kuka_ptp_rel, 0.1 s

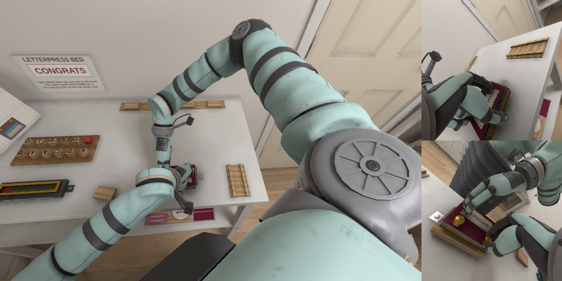R joints 91 49 -118 87 -48 62 47, 407 -166 866, 0 0 -100, -70 72 0, 9, tips 10 30 103, 18 52 105, 3 51 104. L joints 49 4 -68 97 47 -81 54, 320 -174 863, 2 -2 -100, -49 87 -2, 53, tips 13 -7 104, 18 -72 106, 3 -72 105. Torso joints 293. Base. Head -40 49. Camera 91 -51 1415, 45 -42 -79, -64 -77 5

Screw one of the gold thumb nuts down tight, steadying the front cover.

R: PTP_REL {A1 0.22, A2 2.94, A3 -1.14, A4 4.78, A5 3.14, A6 -10.85, A7 11.78}
R: GRIP(0.0)
R: SET_middle({middle_x -0.1, middle_y -1.2, middle_z -0.1})
L: GRIP(54.9)
